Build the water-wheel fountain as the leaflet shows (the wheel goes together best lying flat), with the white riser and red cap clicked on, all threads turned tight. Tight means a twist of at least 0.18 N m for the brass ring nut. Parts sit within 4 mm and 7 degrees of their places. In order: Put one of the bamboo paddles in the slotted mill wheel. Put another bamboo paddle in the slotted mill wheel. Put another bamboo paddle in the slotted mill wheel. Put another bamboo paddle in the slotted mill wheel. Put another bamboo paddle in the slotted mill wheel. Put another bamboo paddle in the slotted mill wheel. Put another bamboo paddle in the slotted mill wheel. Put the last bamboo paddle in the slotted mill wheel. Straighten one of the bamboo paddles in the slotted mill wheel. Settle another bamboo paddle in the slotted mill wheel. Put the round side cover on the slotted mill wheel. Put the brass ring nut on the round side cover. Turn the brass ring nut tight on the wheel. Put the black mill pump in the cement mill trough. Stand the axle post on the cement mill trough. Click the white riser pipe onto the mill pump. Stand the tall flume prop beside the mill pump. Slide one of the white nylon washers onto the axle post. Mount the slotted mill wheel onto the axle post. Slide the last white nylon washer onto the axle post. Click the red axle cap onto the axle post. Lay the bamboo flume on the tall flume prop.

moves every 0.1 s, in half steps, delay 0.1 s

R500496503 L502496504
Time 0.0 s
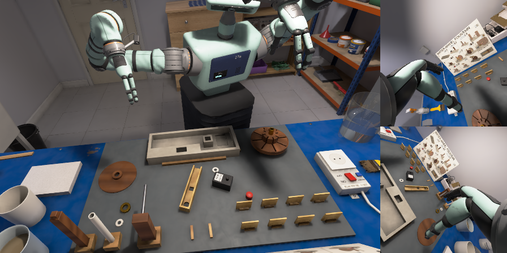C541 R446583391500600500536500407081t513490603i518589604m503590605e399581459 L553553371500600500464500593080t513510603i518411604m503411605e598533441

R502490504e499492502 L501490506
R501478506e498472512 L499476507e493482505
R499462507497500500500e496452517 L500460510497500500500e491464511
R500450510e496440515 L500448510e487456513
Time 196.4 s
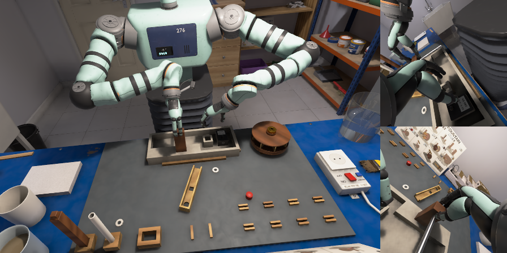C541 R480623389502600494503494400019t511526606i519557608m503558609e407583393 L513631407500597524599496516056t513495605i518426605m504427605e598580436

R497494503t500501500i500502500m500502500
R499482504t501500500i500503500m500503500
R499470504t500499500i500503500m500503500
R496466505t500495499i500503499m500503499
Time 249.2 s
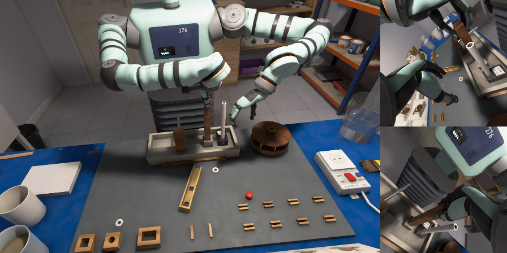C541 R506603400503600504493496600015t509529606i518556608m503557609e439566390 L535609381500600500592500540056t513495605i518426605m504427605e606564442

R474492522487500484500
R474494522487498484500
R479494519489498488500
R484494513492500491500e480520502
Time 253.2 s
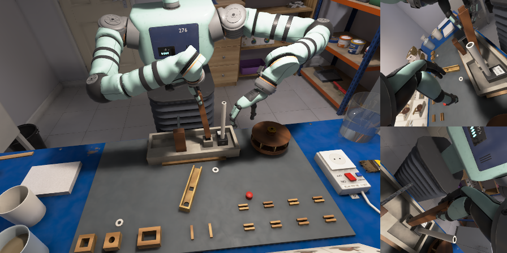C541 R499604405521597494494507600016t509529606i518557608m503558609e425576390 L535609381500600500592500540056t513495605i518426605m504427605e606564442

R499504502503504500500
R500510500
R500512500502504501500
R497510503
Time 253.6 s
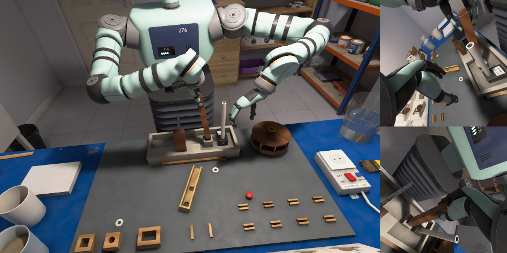C541 R499606405521598495497506600016t509529606i518557608m503558609e424578391 L535609381500600500592500540056t513495605i518426605m504427605e606564442

R493504505
R492500506
R495498503502500501500
R501498498506502505500
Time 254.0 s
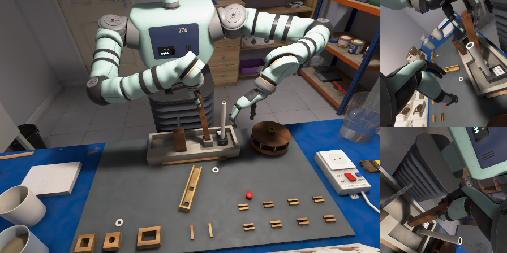C541 R499607405520598495497506600016t509529606i518557608m503558609e424579391 L535609381500600500592500540056t513495605i518426605m504427605e606564442

R515498489511506512500
R524498481514506517500
R525498479516504516500
R522500482513502513500
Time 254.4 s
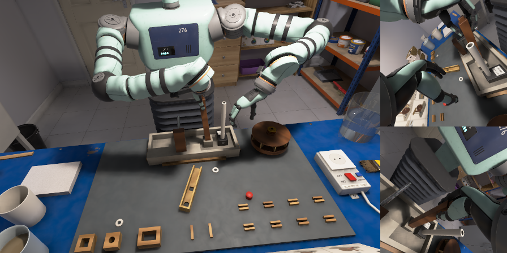C541 R502607402511599504501496600016t508529606i518557608m503558609e429575390 L535609381500600500592500540056t513495605i518426605m504427605e606564442

R513504490506494508500
R504504495500490503500
R500500500498492499500
hold
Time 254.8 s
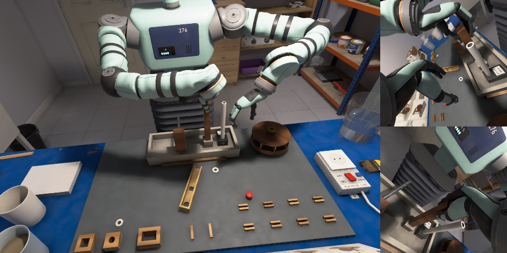C541 R505609400505600509497492600016t508529606i518557608m503558609e437572391 L535609381500600500592500540056t513495605i518426605m504427605e606564442

R497498503500500500500
hold
R499500502
R499510502
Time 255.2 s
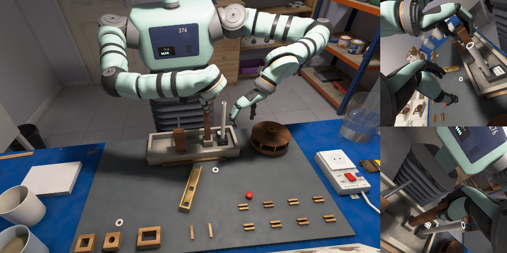C541 R505609400505599509496492600016t508529606i518557608m503558609e437572391 L535609381500600500592500540056t513495605i518426605m504427605e606564442

R497520503500502500500
R497524503500504500500
R499524502498504499500
R497512500
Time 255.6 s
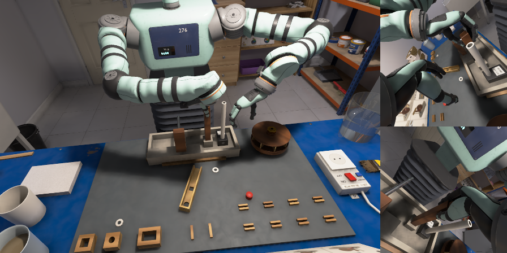C541 R505614400505599509498491600016t508529606i518557608m503558609e437575392 L535609381500600500592500540056t513495605i518426605m504427605e606564442

hold
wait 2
Rt501505499i499493499m500493498
Rt501500500i500499500m500499500
R497498503t500499500i500501500m500501500
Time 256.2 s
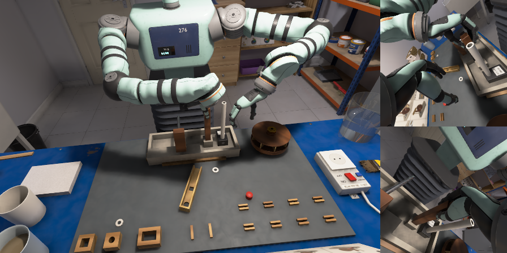C541 R505615400506600508498492600017t508528606i518557608m503558609e437577392 L535609381500600500592500540056t513495605i518426605m504427605e606564442

R497494503i500502500m500502500
R497482500t500500499i500503499m500503499
R496466499t500499499i500503499m500503499
R494444498t502493499i500504499m500504498
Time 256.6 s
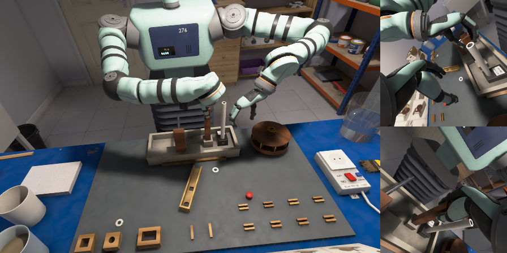C541 R505613399506600508498492600021t508526606i518559608m503560609e437576392 L535609381500600500592500540056t513495605i518426605m504427605e606564442

R494430498t503489499i500506498m501506497
R494438498t503490500e504470495
R496458499i500502499m500501498e513516506
R498480499t502498500e514530509
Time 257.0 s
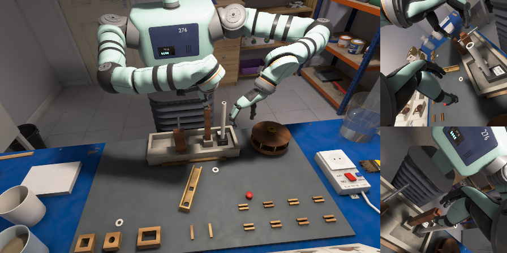C541 R504601398506600508498492600035t511517605i518564605m504566606e436568390 L535609381500600500592500540056t513495605i518426605m504427605e606564442

R498494499i499499500m500498500e509516505
hold
hold
hold
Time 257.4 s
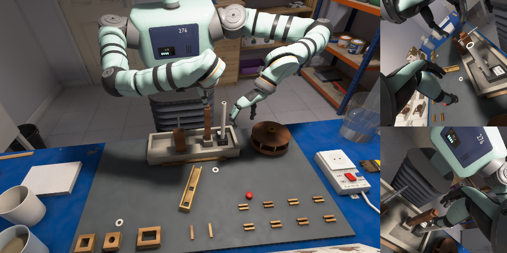C541 R504599398506600508498492600036t513515605i517564605m504564605e438572391 L535609381500600500592500540056t513495605i518426605m504427605e606564442

hold
R497496503
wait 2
R497498503
Rt500497500i500503501m500496498
Rt500490501i499512502m500485489
Rt500481500i497517500m501475473
Rt500479498i496519497m501479466
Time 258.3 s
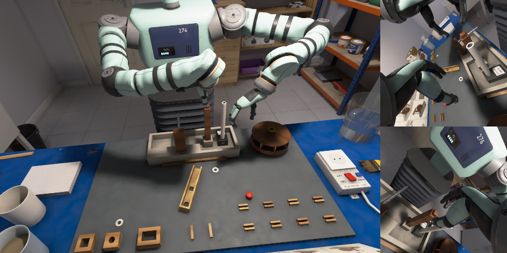C541 R504599398506600508498492600038t513514605i517566606m504561604e438572391 L535609381500600500592500540056t513495605i518426605m504427605e606564442

Rt500484497i496513497m501489473
R497496503t500491498i498508498m501497484
hold
Rm500500496
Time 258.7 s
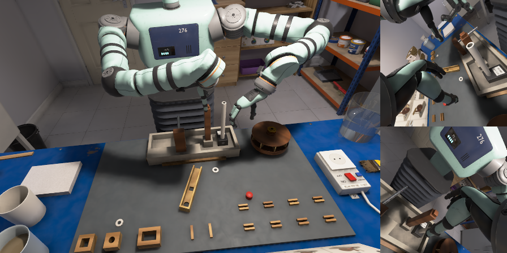C541 R504599398506600508498492600059t512491603i513589604m505537566e438572391 L535609381500600500592500540056t513495605i518426605m504427605e606564442

hold
R496498502500502500500t500507501i500497501m500500499 L497494503
R491502495503510500500t500510499i500492501 L497484503
R483508486504522501500t500512494i500488496 L499470502
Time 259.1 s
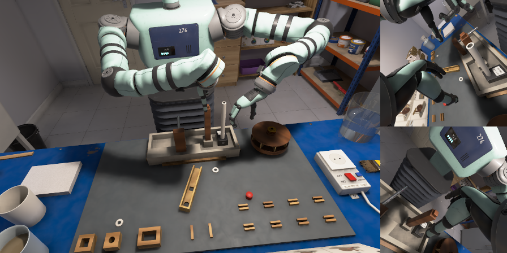C541 R504599398506599508500492600056t513493604i513588604m505537562e438572391 L535608381500600500592500540056t513495605i518426605m504427605e606564442

R467518470507542501500t500513488i500486489 L497448500
R453528456509562502500t500511488i500488487 L496432502
R442534444513576503500t501512492i501490491 L496442502
R437538441514584501500t500507497i500497499 L499460502
